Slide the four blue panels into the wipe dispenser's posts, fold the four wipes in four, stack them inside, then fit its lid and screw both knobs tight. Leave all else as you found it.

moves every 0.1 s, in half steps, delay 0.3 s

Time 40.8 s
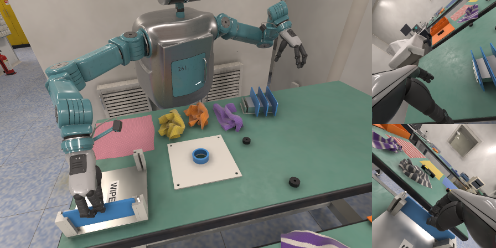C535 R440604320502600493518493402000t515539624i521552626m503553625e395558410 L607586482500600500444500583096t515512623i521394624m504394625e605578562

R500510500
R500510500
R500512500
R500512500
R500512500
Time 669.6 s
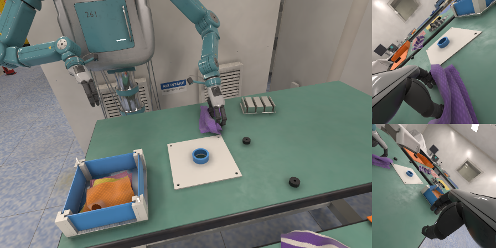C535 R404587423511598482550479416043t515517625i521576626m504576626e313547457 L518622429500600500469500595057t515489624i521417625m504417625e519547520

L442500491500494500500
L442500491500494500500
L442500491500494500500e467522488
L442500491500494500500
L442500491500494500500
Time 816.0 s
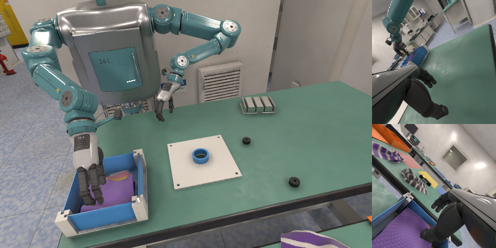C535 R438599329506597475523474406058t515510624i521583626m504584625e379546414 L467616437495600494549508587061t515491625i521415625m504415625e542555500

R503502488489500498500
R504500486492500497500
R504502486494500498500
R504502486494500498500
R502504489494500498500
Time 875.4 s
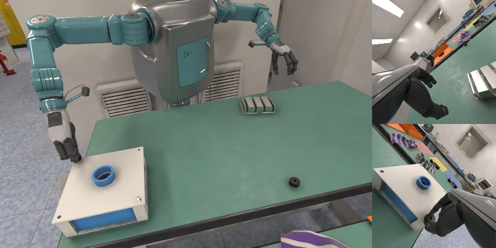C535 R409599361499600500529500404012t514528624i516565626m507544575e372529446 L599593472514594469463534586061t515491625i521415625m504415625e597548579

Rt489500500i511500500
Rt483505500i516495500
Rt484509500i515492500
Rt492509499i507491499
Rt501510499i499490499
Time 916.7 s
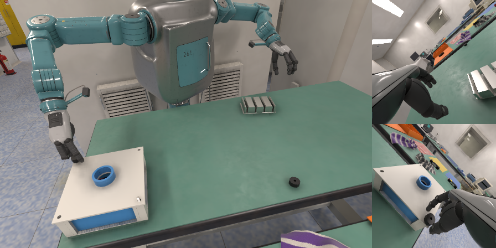C535 R409599361500600499529500404009t498530625i532564626m507545571e372529446 L599593472514594469463534586061t515491625i521415625m504415625e597548579

Rt508505500i496495499
Rt509504499i495496498
Rt510504499i494497498
Rt512504499i493497498
Rt513505499i493497498
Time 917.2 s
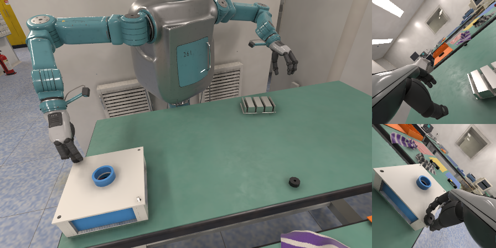C535 R409599361500600499529500404003t501534625i528559626m507545571e372529446 L599593472514594469463534586061t515491625i521415625m504415625e597548579

Rt514506498i493496498
Rt514507498i494494498
Rt513508498
Rt509498500i497503500
Rt507496500i498506500
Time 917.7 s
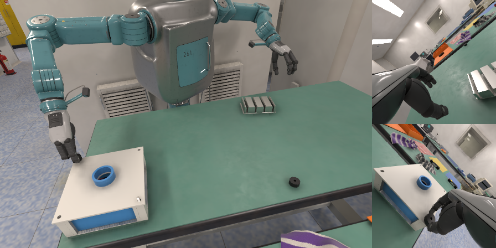C535 R409599361500600499529500404010t507529625i519564626m507545571e372529446 L599593472514594469463534586061t515491625i521415625m504415625e597548579

Rt505496500i498506500
Rt497497500i503504500
Rt489500500i510500500
Rt483505500i515495500
Rt484509500i515492500
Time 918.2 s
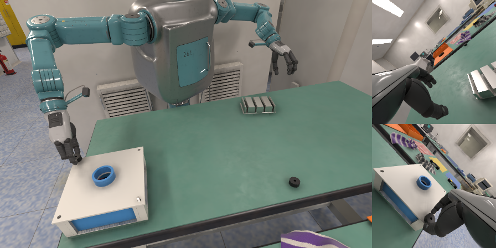C535 R409599361500600499529500404018t516524625i515570626m507545571e372529446 L599593472514594469463534586061t515491625i521415625m504415625e597548579

Rt492509500i508492500
Rt501510500i500491499
Rt507511500i494490498
Rt509507500
Rt508505500i496495499
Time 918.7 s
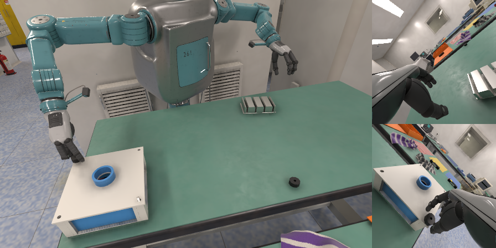C535 R409599361500600499529500404007t497531625i532563626m507545571e372529446 L599593472514594469463534586061t515491625i521415625m504415625e597548579

Rt509504500i496496499
Rt510504499i495497498
Rt512504499i494497498
Rt513504499i493497498
Rt515505499i493497498
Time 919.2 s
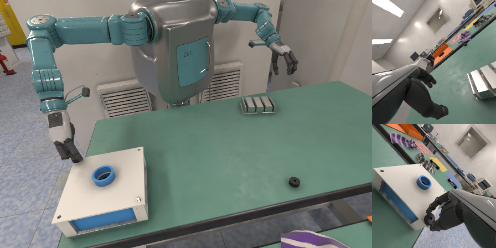C535 R409599361500600499529500404003t500534625i527559626m507545571e372529446 L599593472514594469463534586061t515491625i521415625m504415625e597548579

Rt516506499i493496498
Rt516507499
Rt511506499
Rt510502499i498497499
Rt510496500i498504500
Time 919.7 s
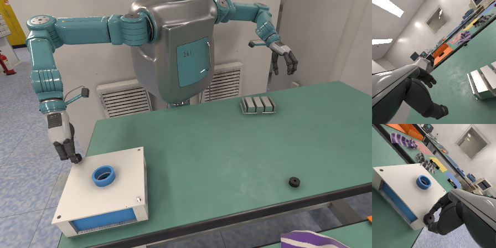C535 R408600360500600499529499404008t506531624i518564625m507545571e372529446 L599593472514594469463534586061t515491625i521415625m504415625e597548579

Rt511493501i498507501
Rt506496501
Rt501497500
Ri500501500
Ri501500500
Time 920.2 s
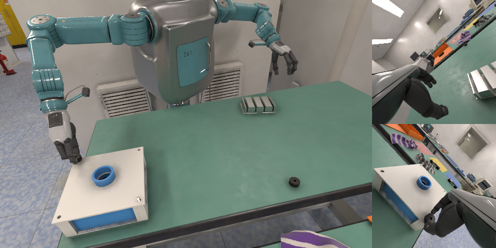C535 R409599361500600499529499404017t516525625i515569626m507545571e372529446 L599593472514594469463534586061t515491625i521415625m504415625e597548579

Ri500500499
Rm500500502
Rm499499504
hold
Rt499498500i500502500
hold
R500502500
Rt500499500i500501500
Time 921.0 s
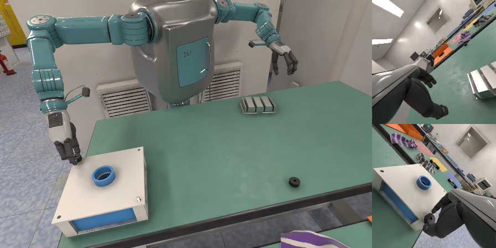C535 R409599361500600499529500404019t516523624i515571625m506543574e372529446 L599593472514594469463534586061t515491625i521415625m504415625e597548579

R500502500
hold
R500502500
hold
hold
R500502500
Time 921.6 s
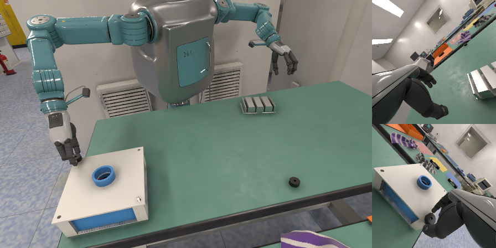C535 R409600361500600499529500404022t515521624i515573625m506544574e372529446 L599593472514594469463534586061t515491625i521415625m504415625e597548579

hold
hold
hold
R500502500
hold
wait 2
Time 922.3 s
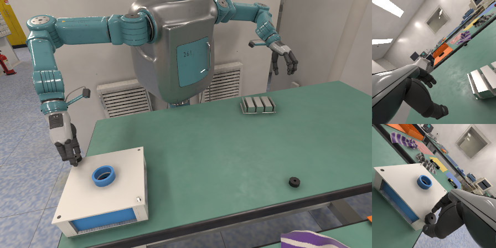C535 R409600361500600499529500404022t515521624i515573625m506543574e372529446 L599593472514594469463534586061t515491625i521415625m504415625e597548579

R500498500
hold
R500496500
R500496500
R500496500
R500496500
hold
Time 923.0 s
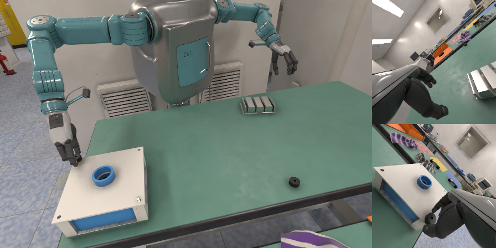C535 R409600361500600499529500404022t515521624i515573625m506543574e372529446 L599593472514594469463534586061t515491625i521415625m504415625e597548579

hold
hold
Rt500505500i500495500
hold
Rt500505500i500495500
Rt500504500i500495500
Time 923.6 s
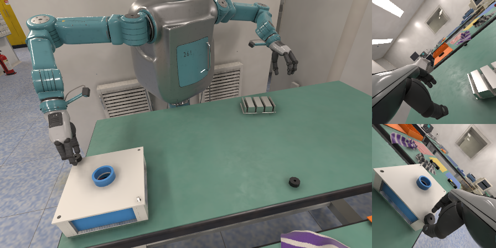C535 R409599361500600499529500404022t515521624i515573625m506543574e372529446 L599593472514594469463534586061t515491625i521415625m504415625e597548579

Rt500504500i500495500
Rt500499500i500495500
Rt500501500i500499500
Rt500505499i500495499m500500499
Rt500511497i501491497m500500497
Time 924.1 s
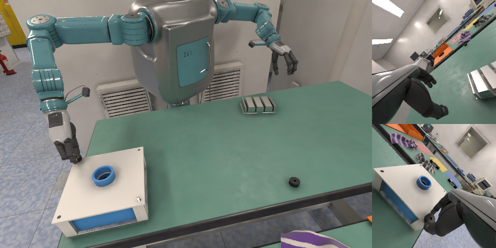C535 R409599361500600499529500404013t515526625i515566626m506543574e372529446 L599593472514594469463534586061t515491625i521415625m504415625e597548579

Rt501513496i502488496
Rt501512497m500500497
Rt501513497m500500497
Ri501489497m500500497
Rm500500497
hold
Rm500500497
hold
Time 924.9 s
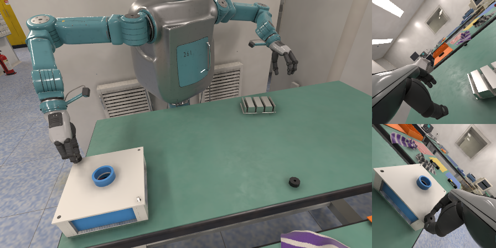C535 R409599361500600499529500404011t515527624i515565625m506544569e372529446 L599593472514594469463534586061t515491625i521415625m504415625e597548579

Rm500500497
hold
Rm500501498
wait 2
R500500500500508500500
R500500500500520500500
R500500500500528500500
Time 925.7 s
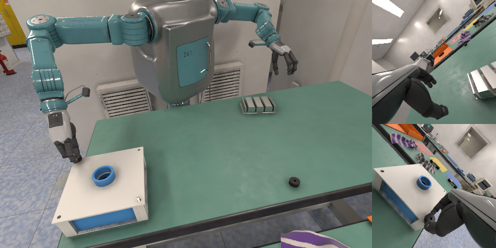C535 R409599361500600499529500404012t515527624i515565625m506545564e372529446 L599593472514594469463534586061t515491625i521415625m504415625e597548579

R500500500500532500500t502511498i502490498m500500499
R498500499500532500500t503507499i501494499
R497500501500532500500t503508498i500493498
R500500500500532500500t503507498i500494498m500500501
R500500500502532501500t503508498i500492498
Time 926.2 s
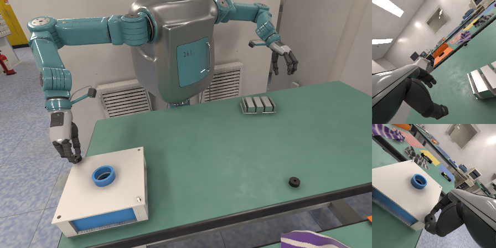C535 R409599361500600500509500400012t513528624i516565625m506545563e372530446 L599593472514594469463534586061t515491625i521415625m504415625e597548579

R499500502502532501500t503509498i501491498
R500500500500532500500t503507499i501493499
R502500501500532500500t503508499i501491498m500500499
R502500501500532500500t504509498i501490497
R500502500500532500500t504511498i501489497
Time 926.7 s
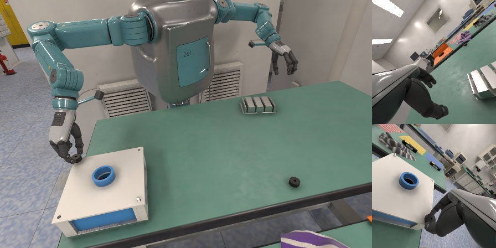C535 R409599361500600500480500402012t514528624i516565625m506545564e372533443 L599593472514594469463534586061t515491625i521415625m504415625e597548579

R500502500500532500500t504512497i501488496
R499500502502532501500t501511497
R497500501502532501500
R498500499500532500500i501489497
R498500499500532500500
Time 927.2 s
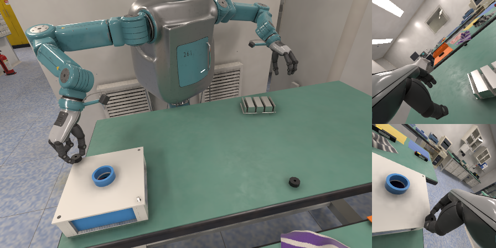C535 R409599360500600499453499412010t516530624i516564625m506545563e374535438 L599593472514594469463534586061t515491625i521415625m504415625e597548579

R497500501502526501500
R497500501502514501500t505510497
R498500503
hold
hold
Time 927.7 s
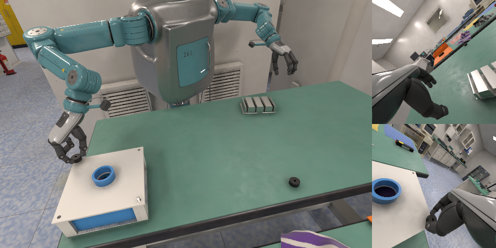C535 R410599360500600500432499427010t513529624i516563625m506545563e376535430 L599593472514594469463534586061t515491625i521415625m504415625e597548579

R498500503500516500500t499507498
R497500501500544500500
R500500500503564499500
R500500500503572499500
R499500502502574501500t500506499
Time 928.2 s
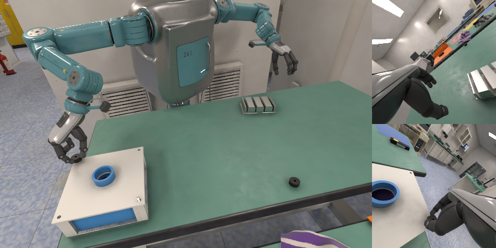C535 R410599359500600499426499433006t518532623i516563625m506545563e377536428 L599593472514594469463534586061t515491625i521415625m504415625e597548579

R500500504502574501500t499503500
R501500503503574499500t499505499i500492498
R500500500503576499500
R500500500503576499500
R502500504503560499500
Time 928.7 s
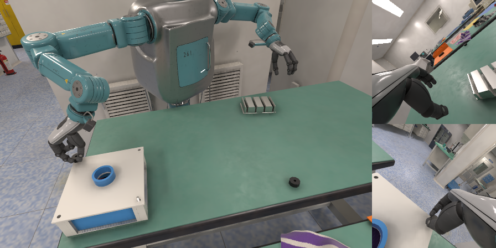C535 R410599358500600499400500492000t517537622i517559624m506545563e385537413 L599593472514594469463534586061t515491625i521415625m504415625e597548579

R504500505501532498500t500502500i501493498
R501498503500500500500i500494498
R502498501i500494498
Rt499503499i500494498
Rt500503499
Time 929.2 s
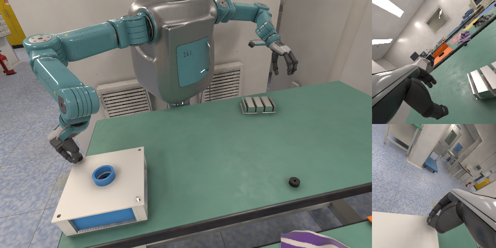C535 R409600357499600499408500539000t517541621i517555624m506545563e392537405 L599593472514594469463534586061t515491625i521415625m504415625e597548579

hold
R500500500500500500500
Rt500501500i500498499m500500501
R502500501t499493501i499507501m500500502
Rt499484502i498516502m500499507
Rt499483502i498518502m500499510
Ri499517502
Ri500507501m500500505
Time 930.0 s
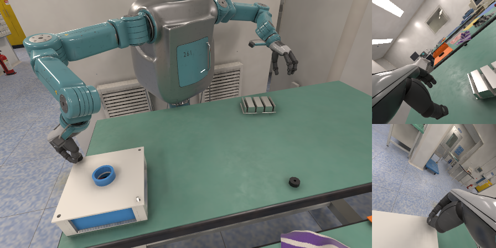C535 R408599357498600499407499536000t516540622i517553623m506544563e392537405 L599593472514594469463534586061t515491625i521415625m504415625e597548579

Ri500501500
hold
hold
hold
hold
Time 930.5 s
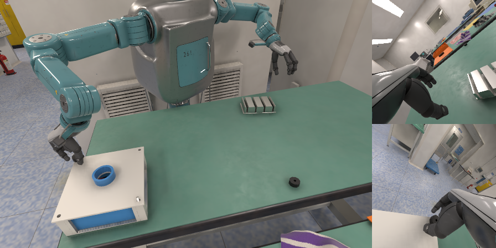C535 R409599357498600499407499536019t515523624i515572625m506543574e392537405 L599593472514594469463534586061t515491625i521415625m504415625e597548579

R499500502
R500500504500498500500
R498500506500496500500
R498500506
R500500504
R500500504
hold
R499500502
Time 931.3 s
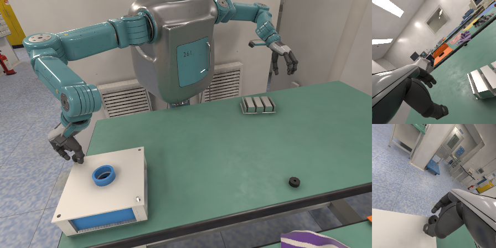C535 R408599358499600499406499534019t515523624i515571625m506543574e391537406 L599593472514594469463534586061t515491625i521415625m504415625e597548579

R499500502
hold
hold
Ri500501500
Rt500505500i500496500
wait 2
Rt500503500i500496500
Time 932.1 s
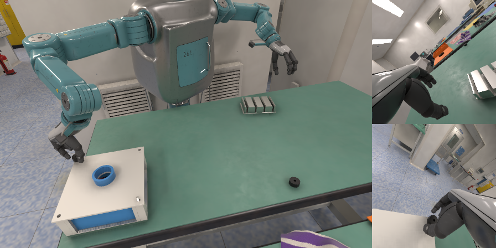C535 R408599359499600499406499534019t515523624i515572625m506543574e391537407 L599593472514594469463534586061t515491625i521415625m504415625e597548579

Rt500503500i500496500
Rt500503500i500496500
Rt500503500i500496500
Rt500503500i500496500
Rt500503500i499500500
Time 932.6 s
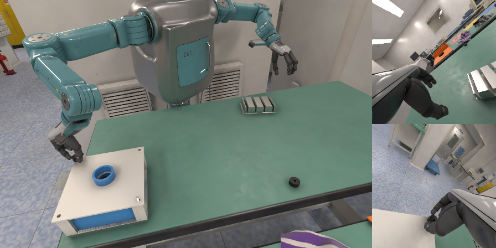C535 R408599359499600499406499534011t515528624i515566625m506543574e391537407 L599593472514594469463534586061t515491625i521415625m504415625e597548579

Rt500501500i500498500
R502500501t500504499i501494498m500500498
Rm500500497
Rt500505499i501493498m500500497
Rt500505498i501493498m500500497
Rt500507498i501492498m500500497
R500500500t500508498i501490498m500500497
Rt500508498i501489497m500500497
Rt500509498i501488497m500500497
Rt501510497i502488496m500500497
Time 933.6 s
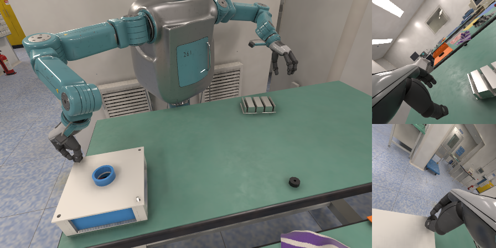C535 R408599359499600499406499534005t516532624i516563625m507544569e391537407 L599593472514594469463534586061t515491625i521415625m504415625e597548579

Rt500510497m500500497
R500500500
Rm500501498
hold
hold
R502498501500502500500
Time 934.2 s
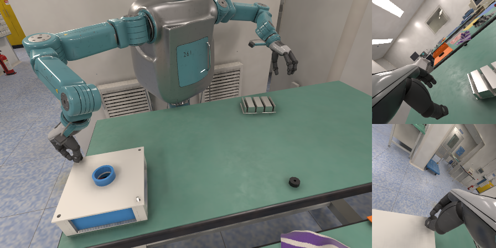C535 R408599359499600499406499534004t517534624i516561625m507544564e391537407 L599593472514594469463534586061t515491625i521415625m504415625e597548579

R500498500500510500500
R500500500500516500500
R500500500500520500500
R502498501500522500500
R500498500500522500500
R500500500500520500500
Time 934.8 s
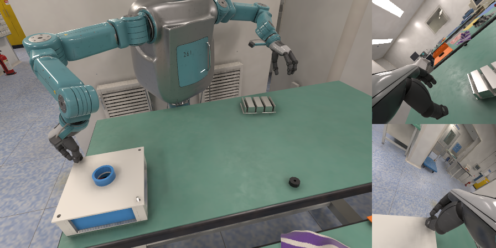C535 R408599359498600499409499542003t516534624i516561625m507545563e391537406 L599593472514594469463534586061t515491625i521415625m504415625e597548579

R501500503500520500500
R499498502500520500500
R500498500500522500500
R502498501500522500500
R502498501500520500500
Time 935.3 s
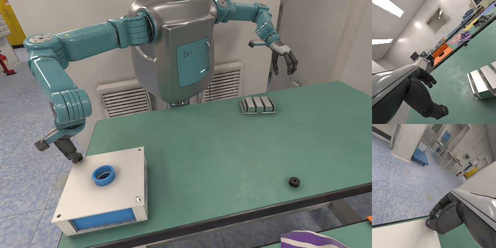C535 R407599359498600499419499559002t516535623i516560625m507545563e393537404 L599593472514594469463534586061t515491625i521415625m504415625e597548579

R500498500500520500500
R500498500500520500500i501492498
hold
R502500501500496500500
Rt500505499i501492497
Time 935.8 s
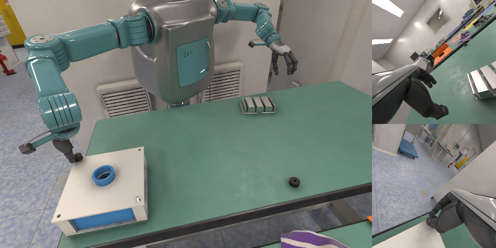C535 R406599359498600500432499573000t517539622i517557624m507545563e395537402 L599593472514594469463534586061t515491625i521415625m504415625e597548579

hold
hold
hold
R500500500i500494498
Rt499498500i499500500m500500502
Rt498489502i498511502m500499507
